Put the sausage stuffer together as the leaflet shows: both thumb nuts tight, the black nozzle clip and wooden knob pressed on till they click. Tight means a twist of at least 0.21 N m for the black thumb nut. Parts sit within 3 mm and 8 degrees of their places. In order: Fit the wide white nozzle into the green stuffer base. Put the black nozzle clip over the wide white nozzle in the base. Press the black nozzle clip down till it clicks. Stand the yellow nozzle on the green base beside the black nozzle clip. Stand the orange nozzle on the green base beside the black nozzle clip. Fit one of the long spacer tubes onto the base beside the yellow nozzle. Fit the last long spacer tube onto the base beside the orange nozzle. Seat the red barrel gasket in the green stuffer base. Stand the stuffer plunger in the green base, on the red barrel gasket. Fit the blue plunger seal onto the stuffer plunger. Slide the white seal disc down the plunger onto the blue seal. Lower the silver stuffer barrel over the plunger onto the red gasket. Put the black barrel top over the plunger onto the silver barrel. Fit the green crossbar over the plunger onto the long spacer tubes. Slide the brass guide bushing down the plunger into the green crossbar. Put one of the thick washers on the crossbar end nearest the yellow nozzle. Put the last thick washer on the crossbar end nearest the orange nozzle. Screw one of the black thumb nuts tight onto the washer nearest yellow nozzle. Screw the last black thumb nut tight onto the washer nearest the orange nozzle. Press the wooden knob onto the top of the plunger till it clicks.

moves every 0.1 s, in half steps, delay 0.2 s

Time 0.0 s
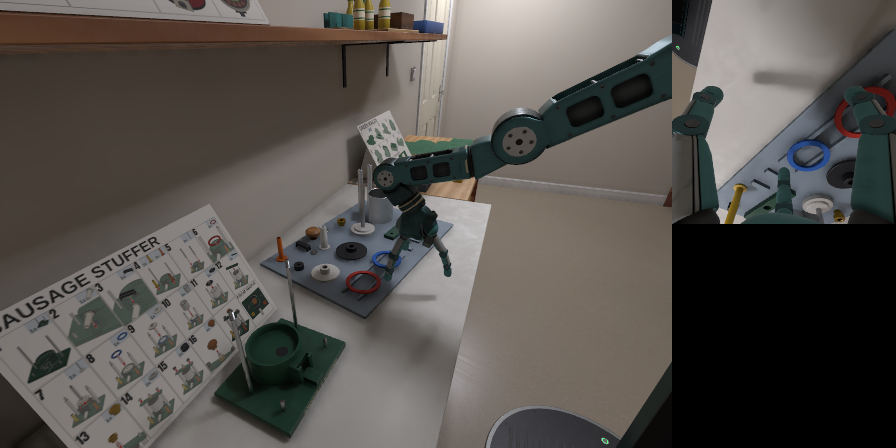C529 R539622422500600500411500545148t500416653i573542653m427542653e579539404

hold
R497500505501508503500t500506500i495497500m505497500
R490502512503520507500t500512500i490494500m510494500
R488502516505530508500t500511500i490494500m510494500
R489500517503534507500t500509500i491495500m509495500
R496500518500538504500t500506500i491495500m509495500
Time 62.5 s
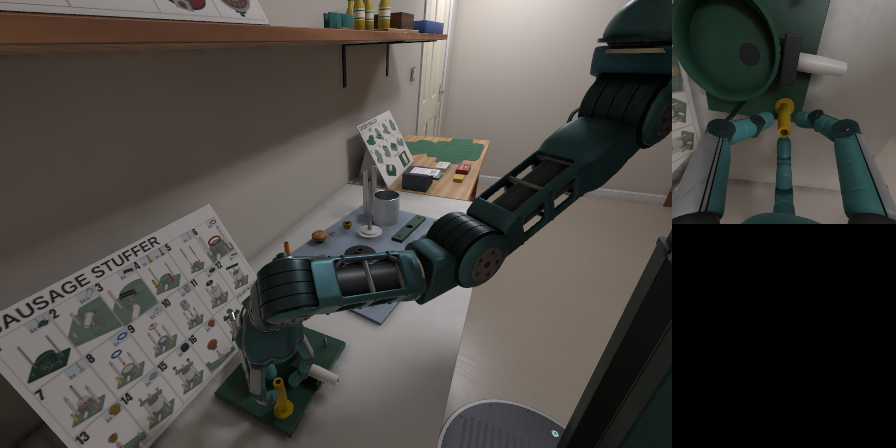C529 R466614337498600500566501425029t500477653i520512652m480511653e538565351

R564478571503502502500
R571488587503502502500
R570496596506502501500
R564498601506502501500
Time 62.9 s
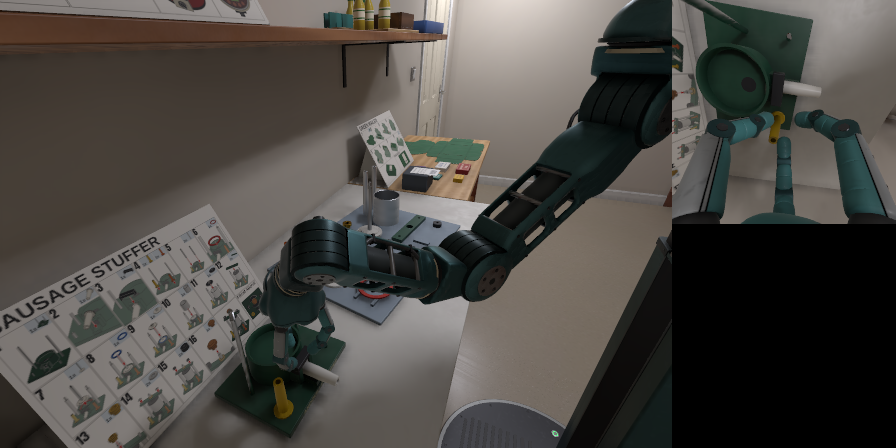C529 R478608350496600502566504425030t500477653i520512652m480511653e547580358

R555500605506502501500
R542500609506502501500
R530500613506502501500
R517498617506502501500
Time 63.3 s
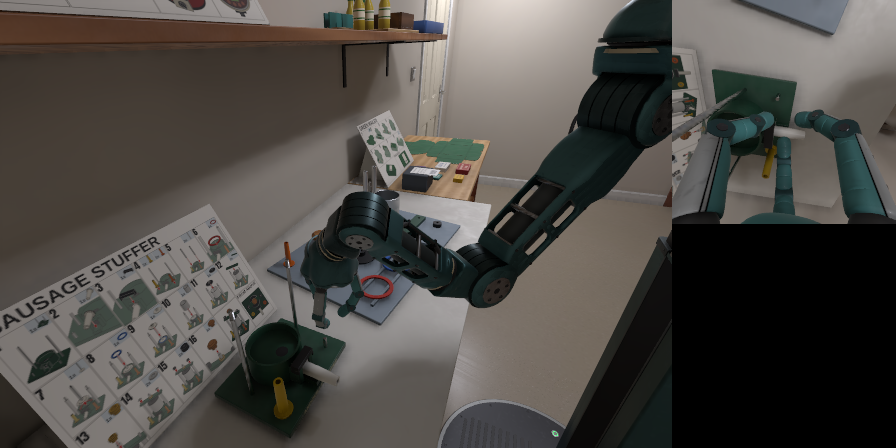C529 R489607372493600506564509424030t500477653i520512652m480511653e555591369

R499496618507502504500
R484496615507502504500
R472494612507502504500
R461492608505502503500
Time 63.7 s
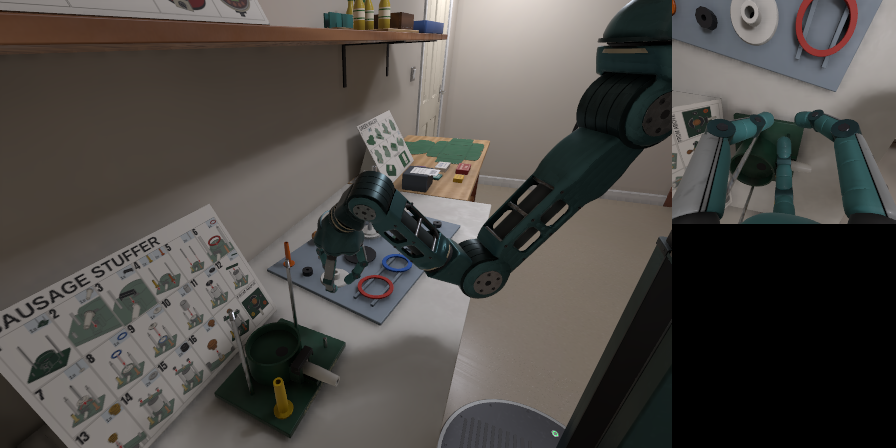C529 R490607396491599510563513424030t500477653i520512652m480511653e557594380

R450492603505502503500
R442492600506502506500
R437494597506502506500
R432494594506502506500
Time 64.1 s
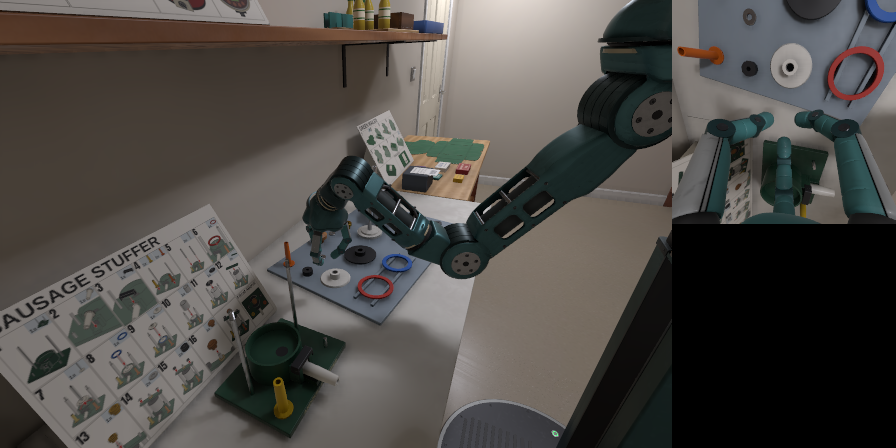C529 R480605418489599513562517423030t500477653i520512652m480511653e551589390

R426496588
R422498586504502505500
R423502577506502506500
R429508569
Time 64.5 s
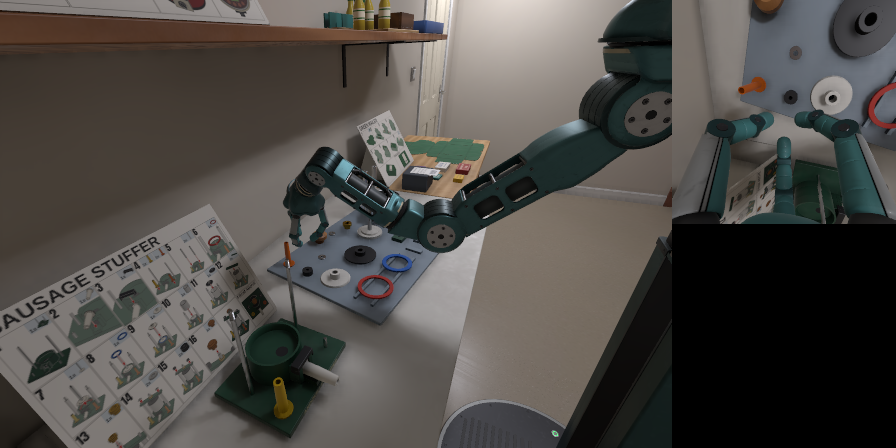C529 R465605437488598516560520423030t500477653i520512652m480511653e542577399

R450518546504500505500
R473524523
R491524504
R496516500
